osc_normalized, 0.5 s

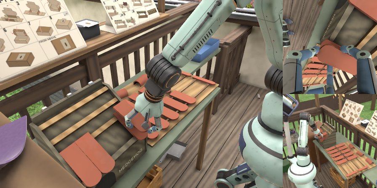R 415 233 211, 34 -10 -94, 90 -26 35, 62, tips 0 -38 146, 34 20 146, -34 20 146. Base. Camera 166 743 728, 36 -74 -57, -91 -40 -4

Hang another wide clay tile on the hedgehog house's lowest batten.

[0.101, 0.279, -0.125, -0.006, -0.014, -0.003, 0.33, 0.000, 0.000, 0.000, 0.000, 0.000, 0.000, 0.007, 0.005, -0.003, 0.000, 0.000, 0.000]
